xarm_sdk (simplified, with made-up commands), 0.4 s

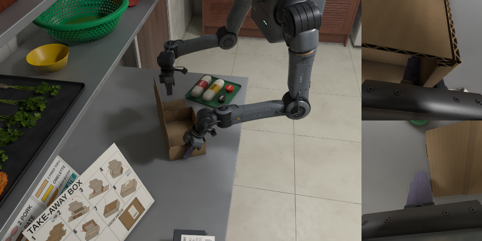R 466 -213 47, 0 0 -100, -8 100 0, 0. L 454 220 25, 44 3 -90, -8 100 0, 14. Base. Camera 577 1242 1155, -8 -74 -67, -99 15 -5
right.set_servo_cartesian([466.3, -212.9, 47.5, 180.0, 0.1, -175.6])
right.set_gripper_position(0)
left.set_servo_cartesian([453.9, 219.8, 25.2, -180.0, 26.3, -175.6])
left.set_gripper_position(127)
base.move(0.0, 0.0, 0.0)

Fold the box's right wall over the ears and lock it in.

right.set_servo_cartesian([467.7, -209.7, 15.2, 179.9, 0.1, -176.2])
left.set_servo_cartesian([452.5, 220.4, 20.8, -180.1, 27.1, -175.8])
left.set_gripper_position(112)
base.move(0.1, 0.1, 0.0)
